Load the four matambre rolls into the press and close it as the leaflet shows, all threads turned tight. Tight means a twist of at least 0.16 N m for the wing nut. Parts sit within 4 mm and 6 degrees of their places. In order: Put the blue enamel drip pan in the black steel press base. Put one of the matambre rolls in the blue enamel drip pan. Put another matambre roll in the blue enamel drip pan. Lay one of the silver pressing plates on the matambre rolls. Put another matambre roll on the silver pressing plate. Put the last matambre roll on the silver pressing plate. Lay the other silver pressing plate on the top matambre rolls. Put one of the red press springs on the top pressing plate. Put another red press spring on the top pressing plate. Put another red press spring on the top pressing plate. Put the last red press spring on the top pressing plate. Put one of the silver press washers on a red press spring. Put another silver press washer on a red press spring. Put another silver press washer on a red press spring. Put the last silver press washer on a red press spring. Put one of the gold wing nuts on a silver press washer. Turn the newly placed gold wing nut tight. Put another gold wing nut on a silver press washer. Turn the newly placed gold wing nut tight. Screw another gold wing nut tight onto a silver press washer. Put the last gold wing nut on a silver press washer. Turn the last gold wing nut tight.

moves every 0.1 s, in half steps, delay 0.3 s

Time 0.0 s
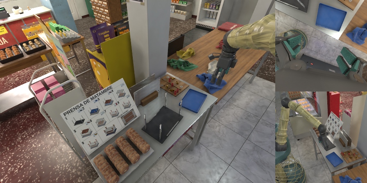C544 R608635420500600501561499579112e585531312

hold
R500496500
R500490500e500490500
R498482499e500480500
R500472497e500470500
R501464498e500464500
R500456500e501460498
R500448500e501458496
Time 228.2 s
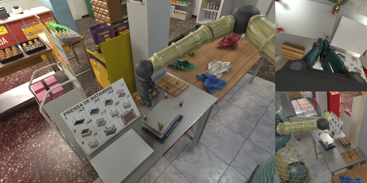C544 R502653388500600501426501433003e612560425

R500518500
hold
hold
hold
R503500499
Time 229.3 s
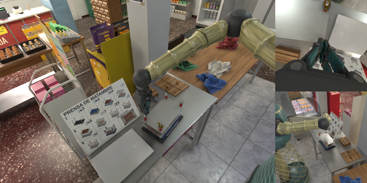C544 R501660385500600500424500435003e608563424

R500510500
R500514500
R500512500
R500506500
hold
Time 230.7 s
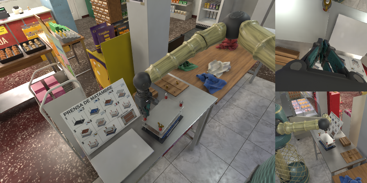C544 R501663385500600500424500435003e607565425

hold
R504498493
R525498468
R540500444
R512508441
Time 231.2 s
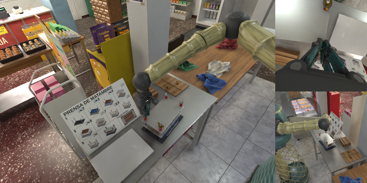C544 R501664385500600500424500435008e607565424

R470514458
R440512499
R433506544500500500492e468518493
R443502577
R464500589
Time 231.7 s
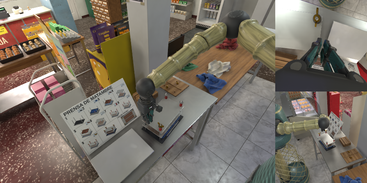C544 R501665373500600500424500435008e601564423

R514500583
R561500560
R580498511
R574498459e556494513
R559500424
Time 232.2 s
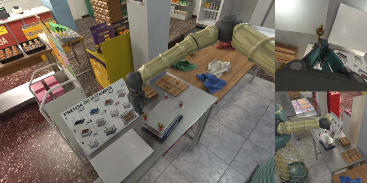C544 R495666393501600500424500435000e606567424

R538500412
R487500419
R440500438
R420500489
R426502539498500499500e460518491
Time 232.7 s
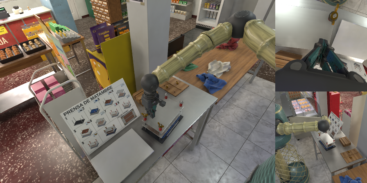C544 R510666379500600501424500435000e610564425

R441502573e481524497
R462500588
R513500581
R560500559
R580500511
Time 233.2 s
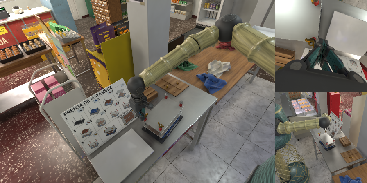C544 R492666385501600499424500435000e599568423

R574498459
R558498426e527494505
R538498412
R488500418
R440500438
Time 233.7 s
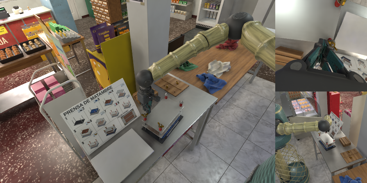C544 R507666389500600500424500435000e614566426

R420502489
R426502539
R440500575e479520496
R462500588
R513502581
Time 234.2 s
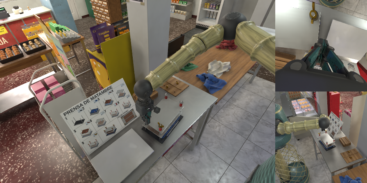C544 R498666376501600500424501435000e600566422

R560500559
R580498511
R574498459
R559500424e527494505
R537498413e504496500
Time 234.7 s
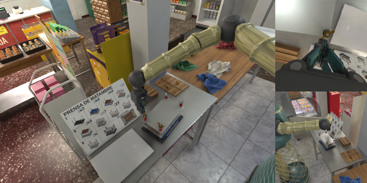C544 R499666395500600500424500435000e610567426

R487500419e460496491
R439500440e420504482
R420502489
R426502539
R441500573
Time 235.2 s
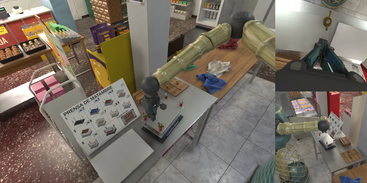C544 R506666376500600500424500435000e605566424

R461500586
R511500580
R552500560e571502520
R522498518e529502508
R472498477502500501540e464506491
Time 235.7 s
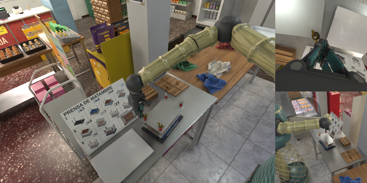C544 R491667390501600499424500435000e602568423

R458500467501500498540e461498489
R479502485501500498540e487498495
R498498495500500500528
hold
hold
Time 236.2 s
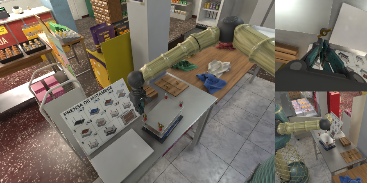C544 R491667391501600500424500435026e601569423

R501502494
R525500468
R553498448
R549498457
R523500489
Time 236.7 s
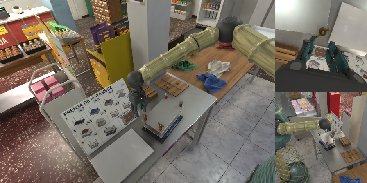C544 R492667391500600500424500435043e602568424

hold
hold
hold
R504498497500500500460
R501498498500500500460
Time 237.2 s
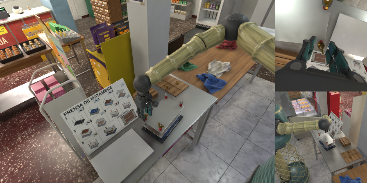C544 R500667385500600500424500435042e606567424

R498500499500500500460
hold
hold
hold
R500500500500504500500
